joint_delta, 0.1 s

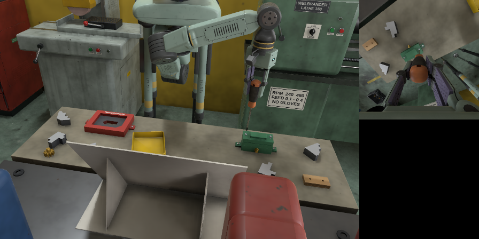R joints 15 124 -71 83 -57 110 119, 608 275 1142, 0 0 -100, -64 -77 0, 31. Torso joints 617. Base. Camera 1521 4 1594, -84 2 -54, 0 100 3

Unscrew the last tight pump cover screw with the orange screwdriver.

R500503494497505497746491 B500500500
